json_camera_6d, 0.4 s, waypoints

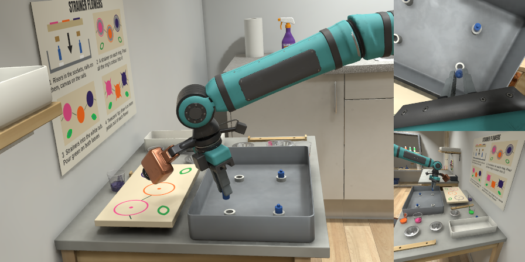R 67 139 1153, 32 87 38, 42 23 -88, 17. Camera 550, -8 -95 -29
{"arm": {"position": [0.067, 0.139, 1.153], "rotation": [0.849, -0.436, 0.298, 0.424, 0.226, -0.877], "gripper": 0.017}}

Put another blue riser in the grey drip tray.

{"arm": {"position": [0.075, 0.162, 1.164], "rotation": [0.853, -0.427, 0.301, 0.424, 0.230, -0.876], "gripper": 0.000}}
